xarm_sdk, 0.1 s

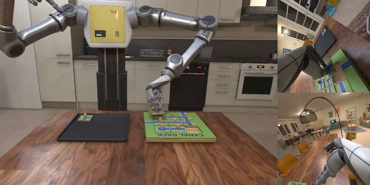R 593 -149 493, 22 75 -62, 98 -18 13, 104, tips 9 -10 133, 25 112 135, 7 113 135, -11 113 131. L 538 260 75, 45 6 -89, -13 99 0, 0, tips 17 -39 134, 17 -62 136, 7 -48 68, -11 -46 61. Camera 1333 140 351, -97 5 -25, 5 100 1
right.set_servo_cartesian([593.2, -148.9, 493.3, 168.6, -50.6, 88.4])
right.set_gripper_position(850)
right.move_thumb(8.8, -9.9, 133.1)
right.move_index(24.9, 112.2, 134.9)
right.move_middle(6.5, 112.7, 135.3)
right.move_ring(-11.4, 113.1, 131.4)
left.set_servo_cartesian([537.9, 259.6, 75.3, -179.9, 26.7, -172.4])
left.set_gripper_position(0)
left.move_thumb(16.6, -38.9, 134.3)
left.move_index(17.4, -61.8, 135.8)
left.move_middle(7.0, -48.5, 68.2)
left.move_ring(-10.6, -45.9, 60.9)

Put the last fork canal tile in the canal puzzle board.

right.set_servo_cartesian([593.5, -149.0, 493.1, 168.5, -50.6, 88.5])
left.set_servo_cartesian([532.5, 272.5, 59.8, -180.4, 26.7, -180.1])
left.move_thumb(17.5, -51.3, 130.5)
left.move_index(19.2, -49.8, 131.7)
left.move_middle(6.9, -48.5, 68.1)
left.move_ring(-10.5, -45.2, 61.3)
